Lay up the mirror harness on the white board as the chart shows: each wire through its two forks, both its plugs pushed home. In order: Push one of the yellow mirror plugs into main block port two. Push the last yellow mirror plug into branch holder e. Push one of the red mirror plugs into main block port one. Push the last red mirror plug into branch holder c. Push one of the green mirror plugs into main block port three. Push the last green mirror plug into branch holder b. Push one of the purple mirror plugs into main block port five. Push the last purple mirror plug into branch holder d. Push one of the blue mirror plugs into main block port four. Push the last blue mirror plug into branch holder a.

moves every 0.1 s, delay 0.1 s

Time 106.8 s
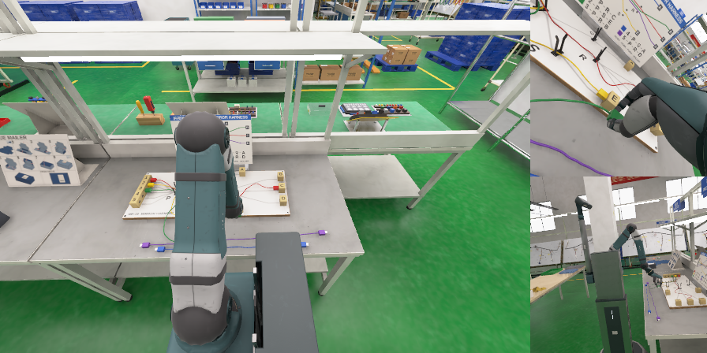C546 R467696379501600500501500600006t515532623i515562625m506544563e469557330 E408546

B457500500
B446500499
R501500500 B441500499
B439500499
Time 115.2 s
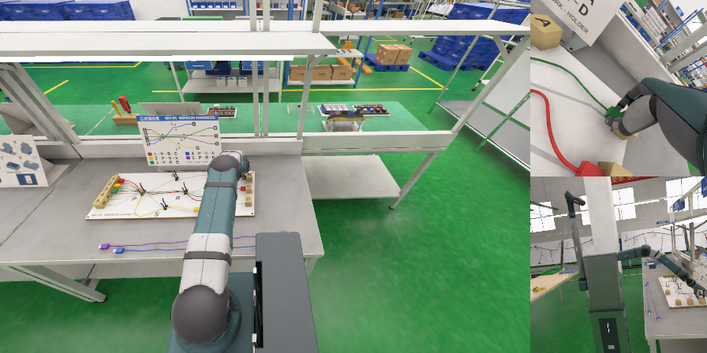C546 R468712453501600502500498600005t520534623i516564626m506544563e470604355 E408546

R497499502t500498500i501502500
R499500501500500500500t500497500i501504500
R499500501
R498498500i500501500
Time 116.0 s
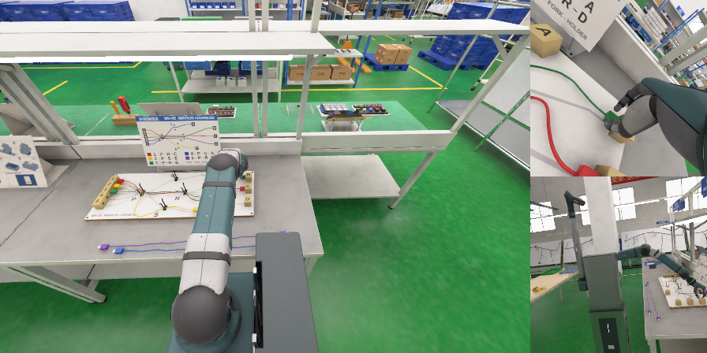C546 R466707454501600501500499600011t520530623i516568626m506544563e469602355 E408546

R500455489t497497501i499499500m500500506
R499462479t497497501m500500506
R496475464t497498501m500500506
R495488452m500500505
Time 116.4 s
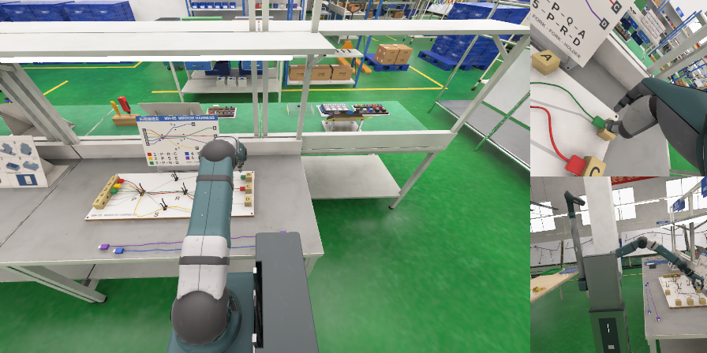C546 R466690450501600501500499600013t517528624i516567626m506544569e469585349 E408546

R494497446499499500500m500500503
R493500445m500500502
R493501445499499500500
R493500444499499500500
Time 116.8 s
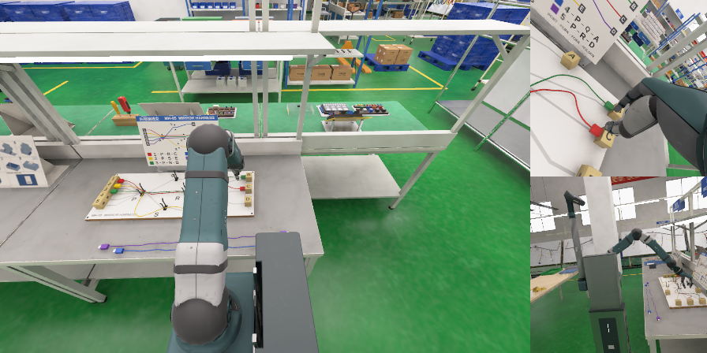C546 R463687429500600501499499600014t516527625i516567626m506543574e468569340 E408546

R493501444499498500500
R493501444
R494503445499498500500
R494505445
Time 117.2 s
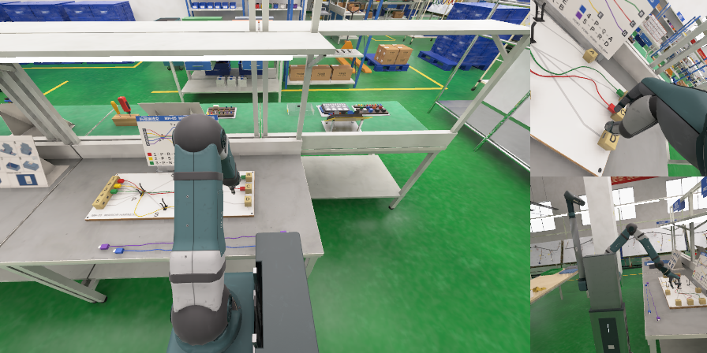C546 R461687406500600501497499600014t516527625i516567626m506543574e467559331 E408546

R495510445499499500500
R496513446499499500500
R496514448499498500500
R496514451499498500500
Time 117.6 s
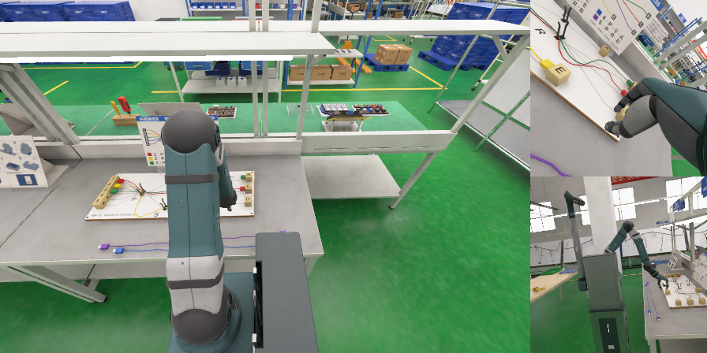C546 R459690383500600501495499600014t516527625i516567626m506543574e466554326 E408546

R497512458498498500500
R497510466496499500500
R497508473492499500500
R498508477489499499500
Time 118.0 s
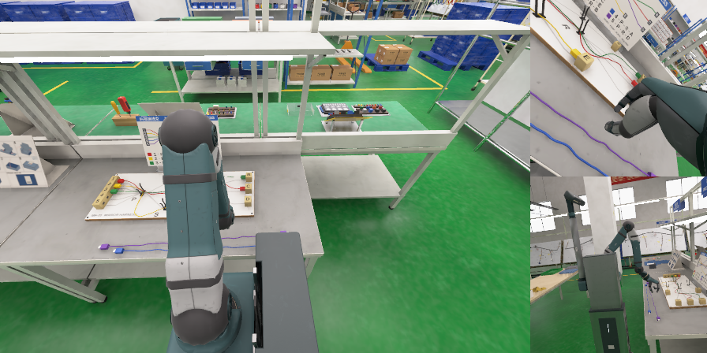C546 R458695365501600498492502600014t516527625i516567626m506543574e464554327 E408546

R498506481488499499500
R498505484490499499500
R499503490494499500500
R500501496497500500500
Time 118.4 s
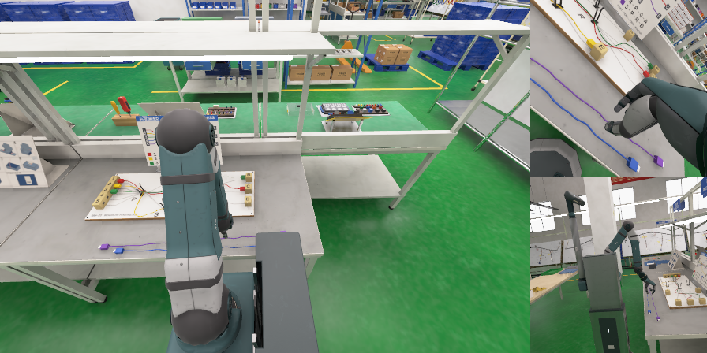C546 R457698356502599483491517598014t516527625i516567626m506543574e463554326 E408546

hold
R500500501500500500500
hold
hold
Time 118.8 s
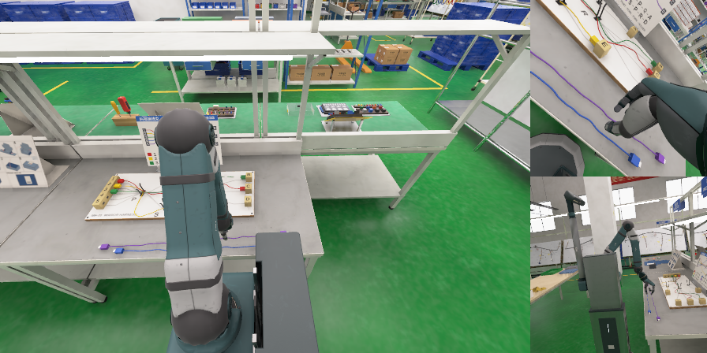C546 R457698355502598481491519598014t516527625i516567626m506543574e463553325 E408546

B504500500
B511500500
B519500500
B526500500
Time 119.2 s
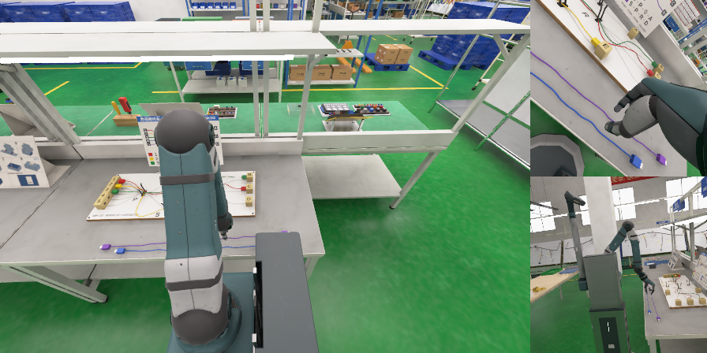C546 R457698355502598481491519598014t516527625i516567626m506543574e464554326 E408546

B534500500
B542500500
B548500500
B553500500
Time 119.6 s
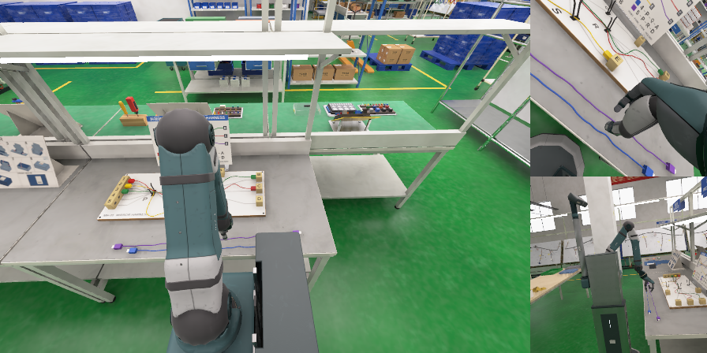C546 R457698355502598481491519598014t516527625i516567626m506543574e465554326 E408546

B559500500
B564500500
B568500500
B571500500
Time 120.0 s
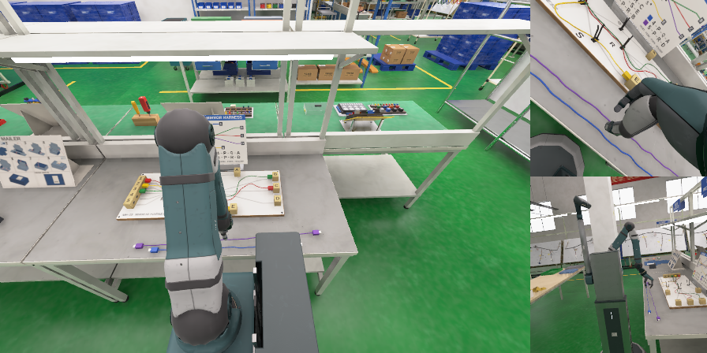C546 R457698355502598481491519598014t516527625i516567626m506543574e467554326 E408546

B573500500
B574500500
B574500500
B574500500
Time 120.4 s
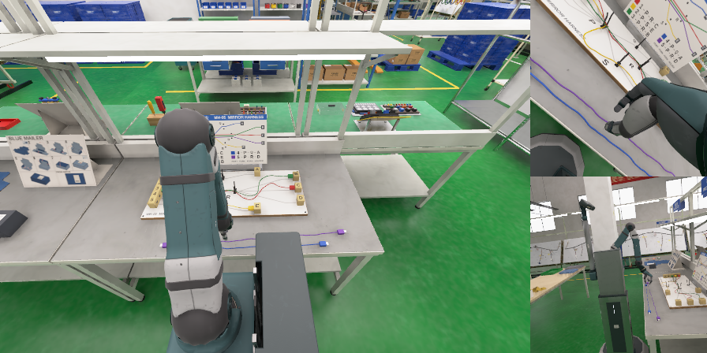C546 R457698355502598481491519598014t516527625i516567626m506543574e467554326 E408546

B573500500
B571500500
B567500500
B563500500
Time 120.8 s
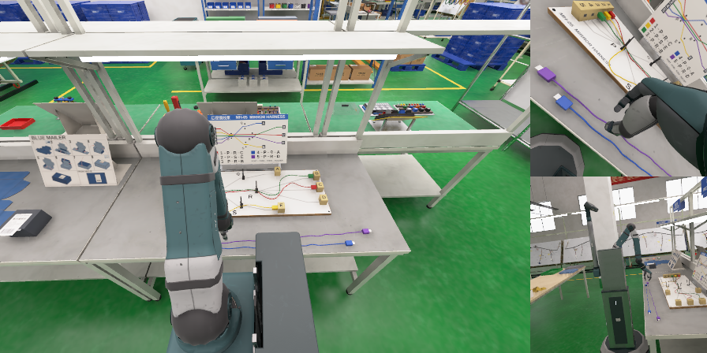C546 R457698355502598481491519598014t516527625i516567626m506543574e467554326 E408546

B559500500
B553500500
B547500500
B541500500
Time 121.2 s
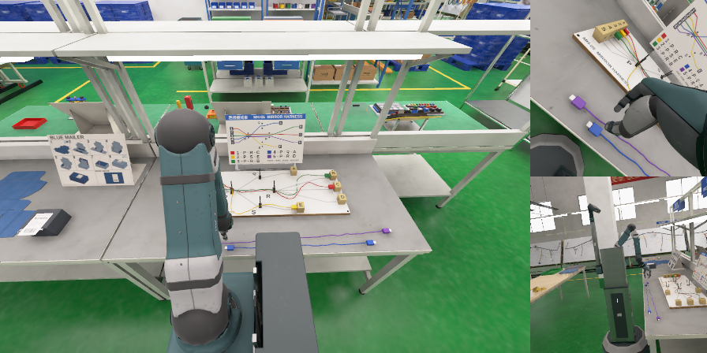C546 R457698355502598481491519598014t516527625i516567626m506543574e466554326 E408546

B534500500
B526500500
B518500500
B510500500
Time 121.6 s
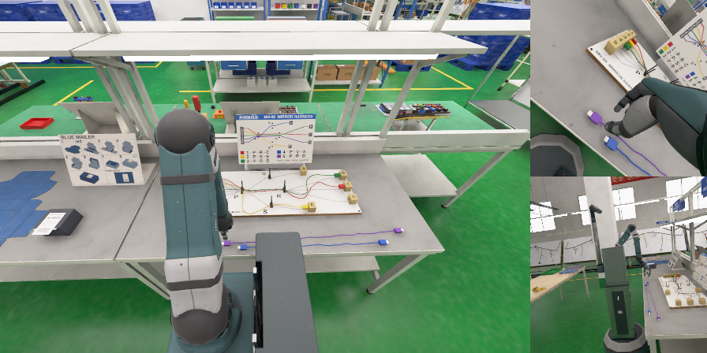C546 R458698355502598481491519598014t516527625i516567626m506543574e465554326 E408546

hold
hold
hold
R502512500503500500500t500497500i500503500
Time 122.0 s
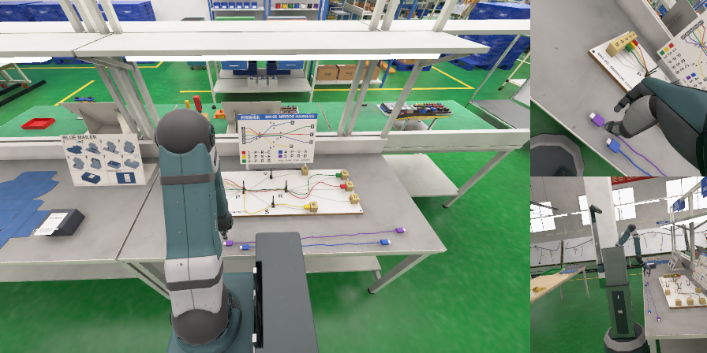C546 R457698355502598481491519598014t516527625i516567626m506543574e463554326 E408546

R503524500507500500500
R504530500510500500500
R504530499511500500500
R503528498510500500500
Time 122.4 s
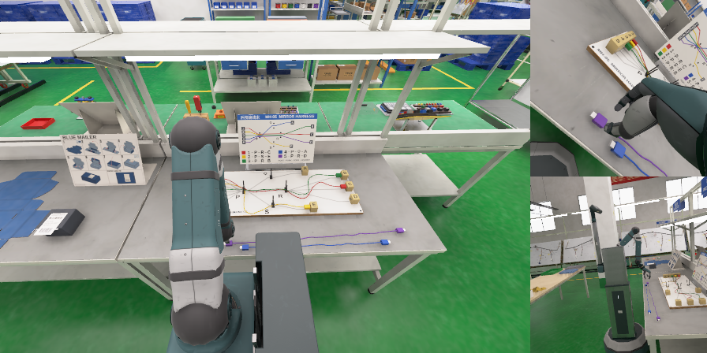C546 R458708355502600491491509599018t515524625i516570626m506543574e463562335 E408546

R502526498507500500500
R501523499504500500500
R501519499
R500511500
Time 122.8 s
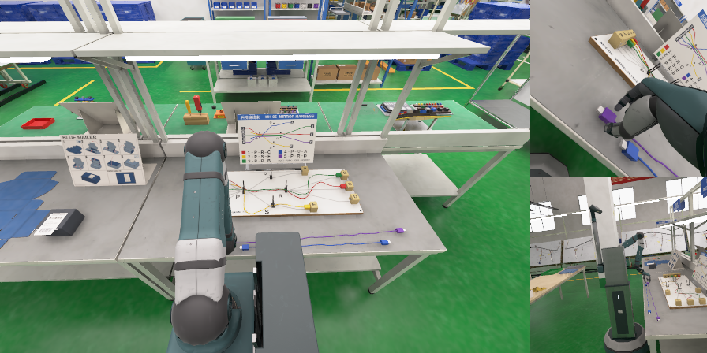C546 R459718355502600500491500600018t515524625i516570626m506543574e463578346 E408546

hold
R500500500
hold
Rt500507500i500495500
hold
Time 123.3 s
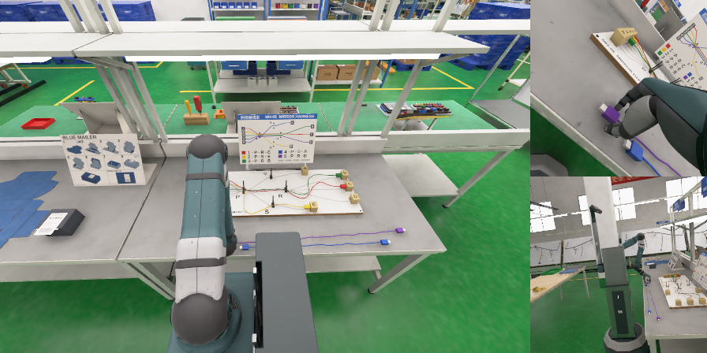C546 R459720355502600500491500600018t515524625i516569626m506543574e463581348 E408546

Rt500506500i500494500
Rt500505500i500494500
Rt500501499i500498499
Rt501515495i502485495m500500498
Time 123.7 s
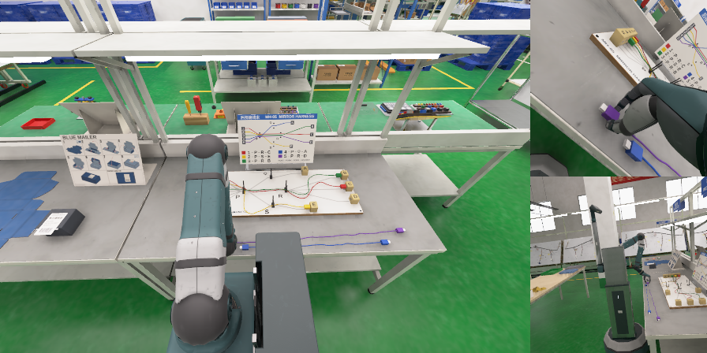C546 R459720355502600500491500600009t515530625i516564626m506543574e463581347 E408546

Rt503529488i505473488m500500497
Rt504537482i506465482m500500497
Rm500500497
Ri507465482m500500497
